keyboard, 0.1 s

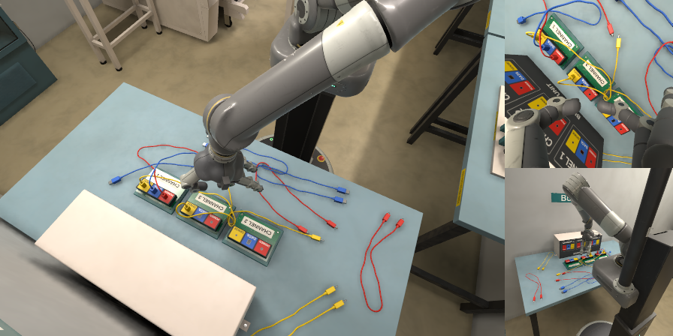R -100 657 308, -24 97 -1, 93 23 27, 25, tips 0 -25 157, 30 125 157, 0 23 160, -30 124 157. Base. Camera 839, 1 87 49, 100 -1 0

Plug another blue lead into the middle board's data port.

> a1 f2 w15 k2 e6 l1
